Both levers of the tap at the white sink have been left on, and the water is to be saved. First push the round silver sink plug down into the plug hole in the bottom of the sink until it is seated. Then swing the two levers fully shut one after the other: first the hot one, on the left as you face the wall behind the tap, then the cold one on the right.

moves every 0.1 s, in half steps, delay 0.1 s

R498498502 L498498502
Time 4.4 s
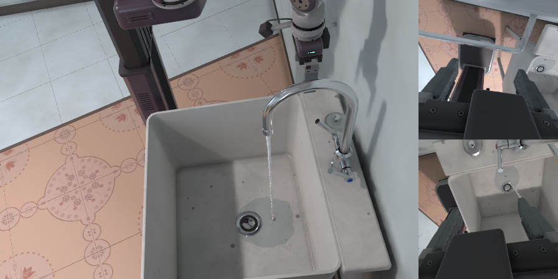C554 R534690426500600500507500400094e499578452 L541697518499600501506501400094e504588543

R500506504498502496495
R509522509493506493500
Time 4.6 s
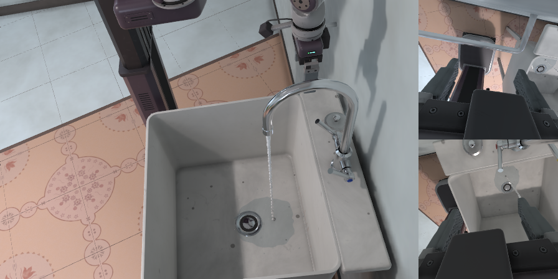C554 R535691426501600499506499400089e499578452 L541697518499600501506501400094e504588543

R517540515491512487490
R524556520488518479500
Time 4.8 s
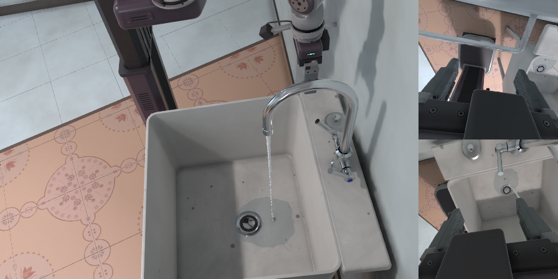C554 R537696428506600496502495400079e501580452 L541697518499600501506501400094e504588543

R528566522488520473489
R530570526487520469500
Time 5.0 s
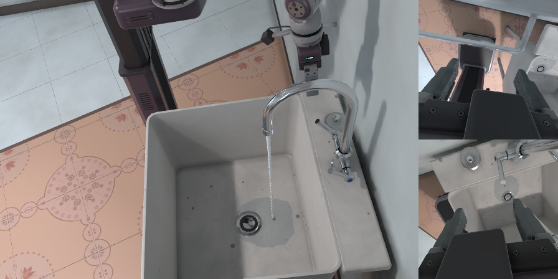C554 R540703430515598490493491401068e505584452 L541697518499600501506501400094e504588543

R528568524489520469490
R528570524491520467500
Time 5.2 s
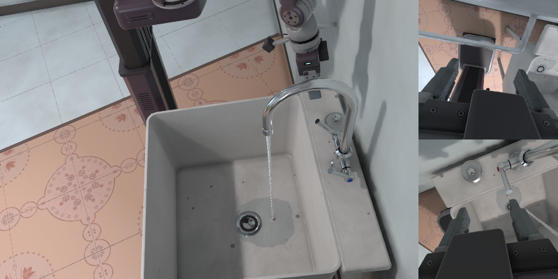C554 R543711432525596485485489402058e509590452 L541697518499600501506501400094e504588543

R528566524495518466490
R524562522497516464500
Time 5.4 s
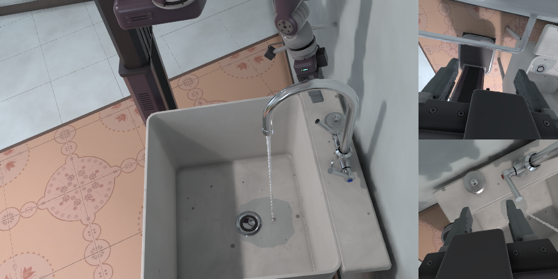C554 R547719434535592481476489404048e513598452 L541697518499600501506501400094e504588543

R522560520499514464496
R520556518501512466500
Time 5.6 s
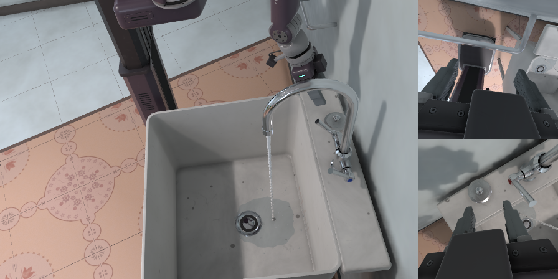C554 R550726436545586478470492405044e517607452 L541697518499600501506501400094e504588543

R515548517503510468500
R509534513502508476500
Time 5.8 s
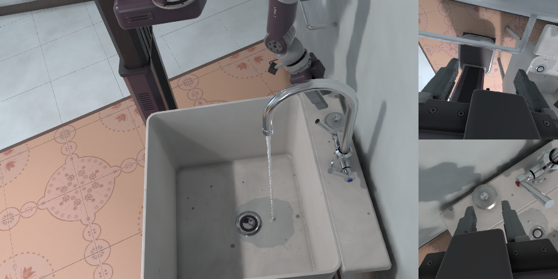C554 R552732438554581477465497406044e519616452 L541697518499600501506501400094e504588543

R505520510501506484500
hold
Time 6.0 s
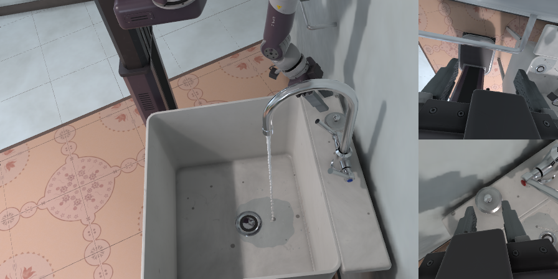C554 R553735439559577476463500407044e520621452 L541697518499600501506501400094e504588543

hold
hold
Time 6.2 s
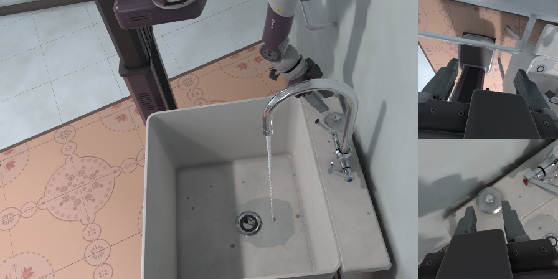C554 R553735439559577476462500407044e520621452 L541697518499600501506501400094e504588543

hold
hold
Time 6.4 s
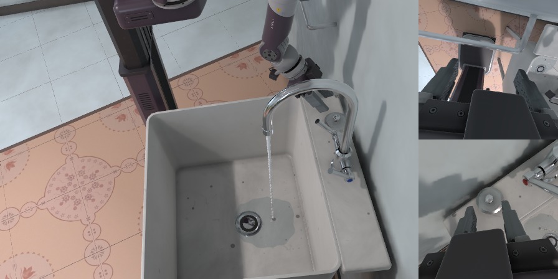C554 R553735439559577476462500407044e520621452 L541697518499600501506501400094e504588543

hold
R496496502
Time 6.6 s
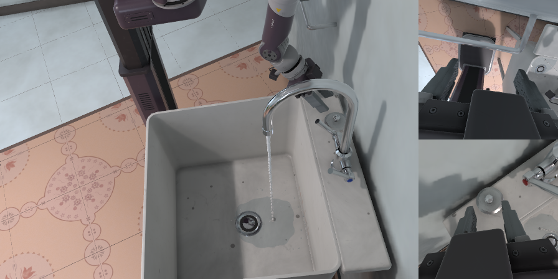C554 R553735439559577476463500407044e520621452 L541697518499600501506501400094e504588543

hold
hold
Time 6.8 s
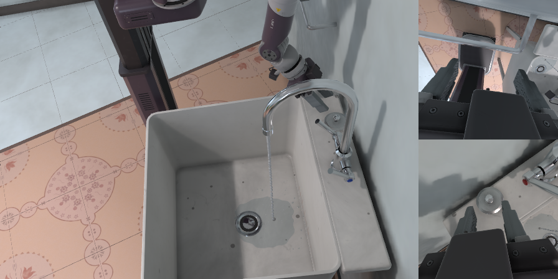C554 R552735439559577476463500407044e519621452 L541697518499600501506501400094e504588543

hold
R510516497
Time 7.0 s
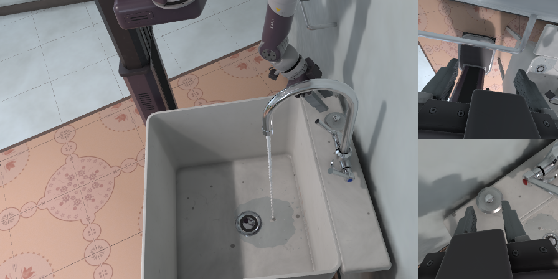C554 R552735439559577476463500407044e519621452 L541697518499600501506501400094e504588543

R521536492
R529546489
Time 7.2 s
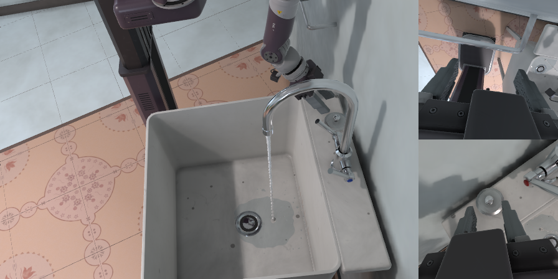C554 R555739438559577476463500407044e521625452 L541697518499600501506501400094e504588543

R535546487
R529538489
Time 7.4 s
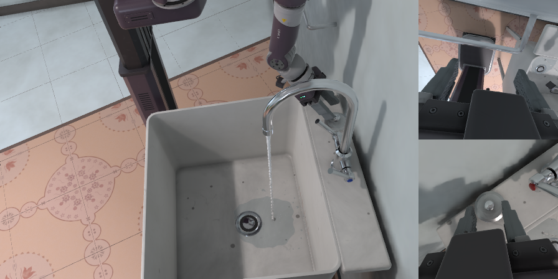C554 R559744436559577476463500407044e522631451 L542697518499600501506501400094e504588543

R519528492 L496498502
R510512497
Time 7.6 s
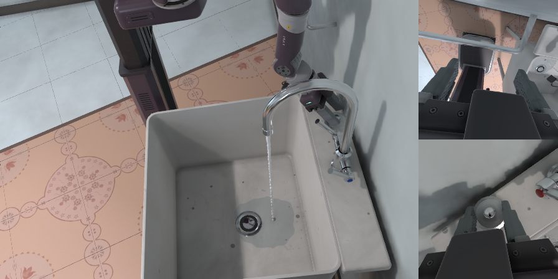C554 R562748435559577476463500407044e522634451 L541697518499600501506501400094e503588543

hold
hold
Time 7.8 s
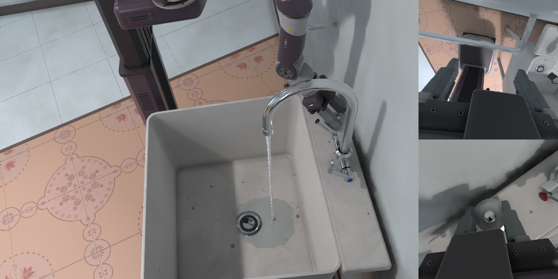C554 R562748435559577476463500407044e523635451 L541697518499600501506501400094e503588543

R496498502500500500460
R498498502500500500460
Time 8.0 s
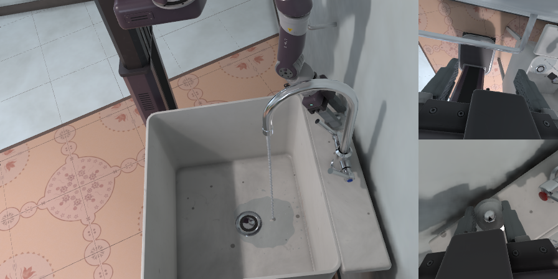C554 R562748435559577476463500407044e523635451 L541697518499600501506501400094e503588543

R498498500500500500460
R498498502500500500480
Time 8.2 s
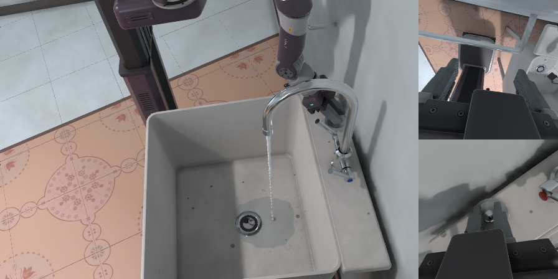C554 R562748435559577476463500407019e522635451 L541697518499600501506501400094e503588543

hold
hold
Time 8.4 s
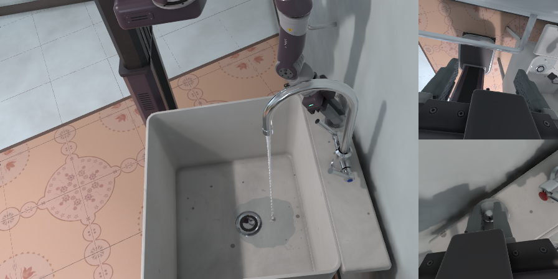C554 R562748435559577476462500407019e523635451 L541697518499600501506501400094e503588543

hold
hold
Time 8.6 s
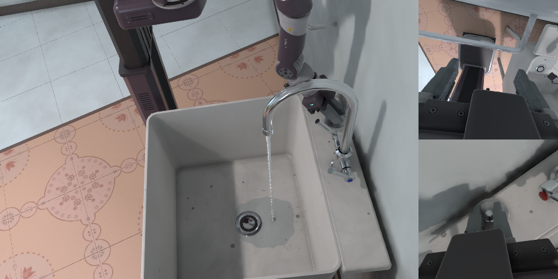C554 R562748435559577476462500407019e523635451 L541697518499600501506501400094e503588543

R485482507 L498478502
R467464511 L498456502
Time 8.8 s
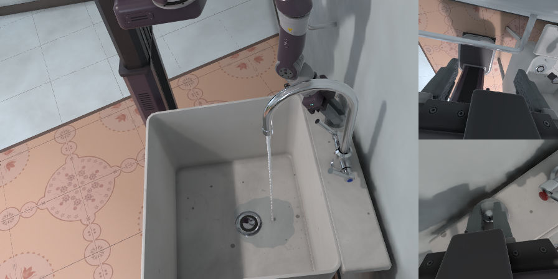C554 R561747436559577476463500407019e522633451 L542695518499600501506501400094e503587543

R446456503500506498500 L496450502
R423460491500512498500 L494458503
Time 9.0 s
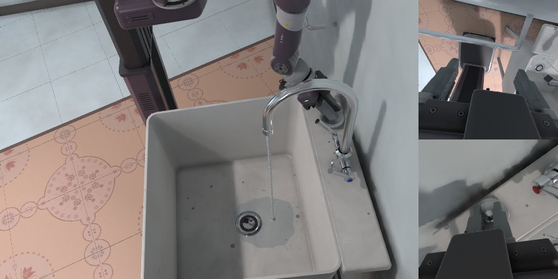C554 R555742436559577475461500408019e520629451 L542690518499600501506501400094e501583545

R410478476500516500500 L496476502
R402500462500520500500
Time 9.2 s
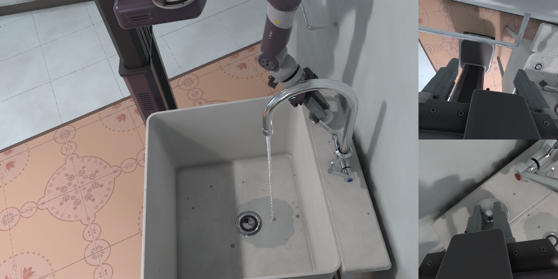C554 R546740434558577472456500410019e517626447 L541687518500600501506501400094e500582545

R404520458498522500500e461532441
R408534456498522500500
